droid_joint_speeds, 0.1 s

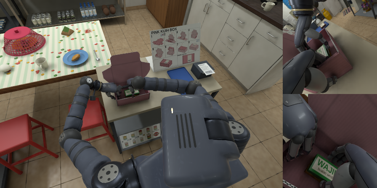R joints 71 15 -76 94 36 -90 72, 585 7 820, 1 -1 -100, 100 -2 1, 56, tips 14 11 125, 21 83 126, 4 81 125, -13 79 121, -28 80 109. L joints 59 30 -49 69 103 -82 -69, 579 115 805, -2 -22 -98, 11 97 -22, 4, tips 18 -36 124, 29 -55 125, 5 -56 124, -11 -56 120, -27 -58 109. Torso joints 567. Base. Camera 2 169 1596, 56 -22 -80, -34 -94 3

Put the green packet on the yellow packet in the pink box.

[0.00, 0.00, 0.00, -0.01, 0.00, 0.01, -0.01, 0.36, 0.000, 0.000, 0.000, 0.000, 0.000, 0.000, 0.000, 0.017, 0.000, 0.000, 0.000, 0.000, 0.000, 0.000, 0.000, 0.00, -0.01, 0.00, -0.02, 0.00, 0.00, 0.00, 1.00, 0.000, 0.000, 0.000, 0.000, 0.000, 0.000, 0.000, 0.000, 0.000, 0.000, 0.000, 0.000, 0.000, 0.000, 0.000, 0.000, 0.000, 0.000, 0.00]
